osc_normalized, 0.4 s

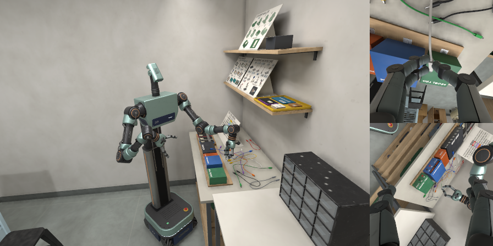R 364 -129 1166, 1 71 -71, -23 69 69, 126, tips 0 -75 146, 12 74 147, -12 74 147. L 575 260 984, -7 -19 -98, 91 -42 2, 3, tips 0 9 145, 12 -10 147, -12 -11 146. Base. Camera 1375 -833 1800, -72 60 -35, 66 74 -8

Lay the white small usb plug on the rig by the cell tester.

[0.000, -0.003, 0.000, 0.000, 0.000, 0.000, -1.00, 0.000, 0.000, 0.000, 0.000, 0.000, 0.000, 0.000, 0.000, 0.000, -0.065, -0.446, -0.120, 0.018, 0.052, 0.082, 1.00, 0.000, 0.000, 0.000, 0.000, 0.000, 0.000, 0.000, 0.000, 0.000, 0.000, 0.000, 0.000]
